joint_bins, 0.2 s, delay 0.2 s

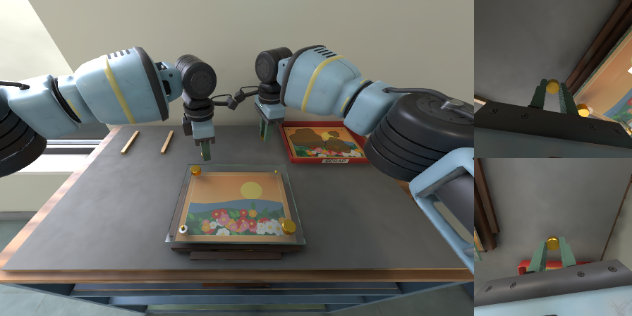R joints 127 5 -91 42 93 -93 -68, 674 -93 62, 0 -1 -100, 97 26 0, 25. L joints 131 19 -95 78 98 -91 -16, 585 89 65, 0 2 -100, -96 -26 -1, 24. Torso joints 331. Base. Head 0 44. Camera 221 0 395, 72 0 -70, 0 -100 0

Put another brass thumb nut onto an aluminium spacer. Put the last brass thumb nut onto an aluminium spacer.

135 140 132 154 132 122 78 35 142 138 122 153 142 132 213 35 128 128 128 128 128 128
